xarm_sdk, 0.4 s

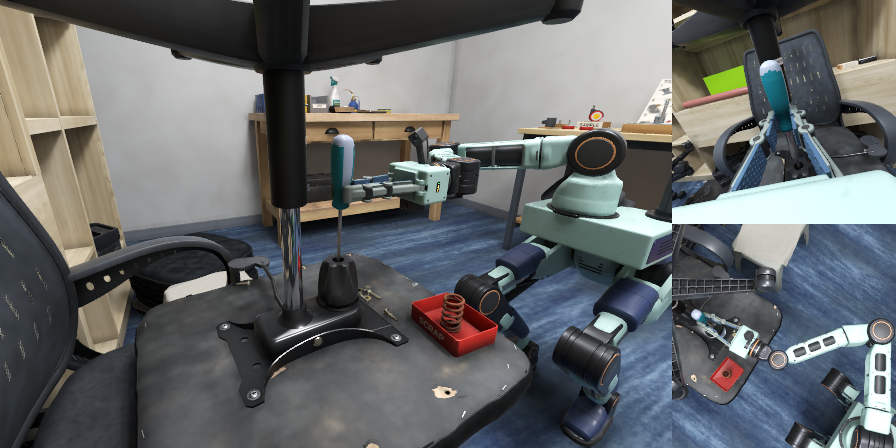R 694 -31 770, 100 9 2, 9 -100 1, 21. Base. Camera 942 390 886, -45 -83 -33, -88 47 0
arm.set_servo_cartesian([694.3, -30.7, 770.3, 41.3, -88.8, 144.1])
arm.set_gripper_position(131)
base.move(0.0, 0.0, 0.0)

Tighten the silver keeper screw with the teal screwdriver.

arm.set_servo_cartesian([695.9, -26.1, 766.3, 53.8, -89.3, 113.5])
arm.set_gripper_position(0)
base.move(-0.1, 0.0, 0.0)
